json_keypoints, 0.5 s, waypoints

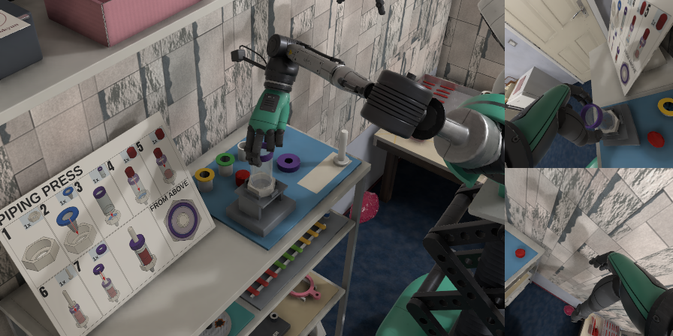R 514 -98 323, 0 0 -100, 100 0 0, 96, tips 15 -12 123, 21 106 124, 4 106 125, -13 107 122, -28 104 102. L 468 404 198, 0 -1 -100, 25 -97 1, 59, tips 15 -10 124, 24 -84 125, 7 -84 125, -10 -40 66, -21 -39 60. Camera -134 1256 1051, 45 -61 -66, -81 -59 -1
{"right": {"points": [514.5, -97.6, 443.3, 456.4, -97.6, 323.4, 572.4, -97.6, 323.3], "thumb": [15.0, -12.0, 123.1], "index": [21.1, 105.6, 124.2], "middle": [3.9, 106.3, 125.3], "ring": [-12.5, 106.7, 121.6], "little": [-28.1, 104.4, 102.2]}, "left": {"points": [468.3, 405.8, 317.6, 478.3, 366.1, 198.0, 458.4, 442.8, 197.2], "thumb": [15.2, -9.7, 124.1], "index": [23.9, -83.7, 125.2], "middle": [6.8, -84.1, 125.5], "ring": [-10.0, -40.2, 66.2], "little": [-21.3, -39.0, 59.7]}}

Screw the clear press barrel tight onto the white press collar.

{"right": {"points": [514.8, -97.0, 443.8, 456.7, -97.0, 323.9, 572.7, -97.0, 323.7]}, "left": {"points": [469.2, 406.6, 318.7, 494.4, 374.5, 199.0, 443.7, 435.7, 198.3], "thumb": [15.2, -10.0, 124.1], "index": [23.9, -84.6, 125.2], "middle": [6.8, -84.2, 125.5], "ring": [-10.0, -40.3, 65.5], "little": [-20.9, -38.8, 59.8]}}
